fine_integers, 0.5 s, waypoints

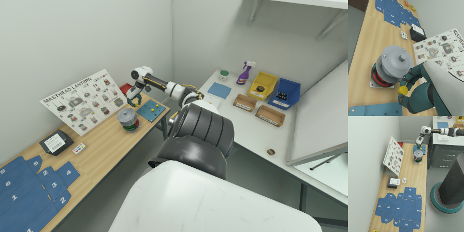R 442 -469 967, 0 0 -100, 69 72 0, 14, tips 15 33 124, 24 63 125, 7 61 125, -10 40 57, -21 41 52. Base. Head -69 54. Camera 16 -75 1553, 22 -55 -81, -93 -37 0
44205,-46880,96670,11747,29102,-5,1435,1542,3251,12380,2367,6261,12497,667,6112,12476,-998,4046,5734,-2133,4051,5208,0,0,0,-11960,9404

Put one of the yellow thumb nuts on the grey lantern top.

48110,-42858,98581,5535,30955,-41,0,1599,4541,11982,2268,5662,12331,636,5513,12220,-992,4317,5559,-2095,4066,5186,-3,-6,0,-11948,9396
